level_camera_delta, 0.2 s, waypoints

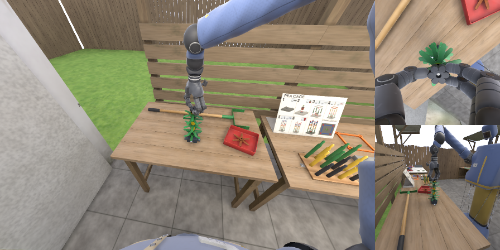R 33 431 582, 0 100 -1, 54 -1 -84, 32, tips 0 -29 159, 15 25 160, -15 26 160. Base. Head 1 43. Camera 688, 0 69 73, 100 0 0

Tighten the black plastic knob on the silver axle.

R500500499500551500485t500514493i500491496m500489495 B500500500 E499500
